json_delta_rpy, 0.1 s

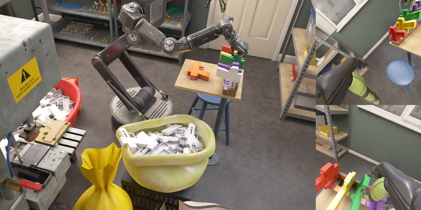R 662 -58 190, -9 30 -95, 97 22 -2, 25, tips 16 20 124, 16 73 125, 6 45 62, -10 43 56, -22 42 51. L 366 340 261, 0 0 -100, -100 0 0, 96, tips 15 12 123, 21 -106 124, 4 -106 125, -13 -107 122, -28 -104 102. Base. Camera 899 -1493 975, -34 68 -65, 88 48 4

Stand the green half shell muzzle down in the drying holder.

{"right": {"position": {"x": -0.5, "y": 2.1, "z": -2.0}, "rotation": {"roll": -0.6, "pitch": -0.3, "yaw": 0.0}, "grip": 0.10, "thumb": {"thumb_x": 0.7, "thumb_y": 0.0, "thumb_z": -0.9}, "index": {"index_x": -0.6, "index_y": 1.1, "index_z": 1.0}}}
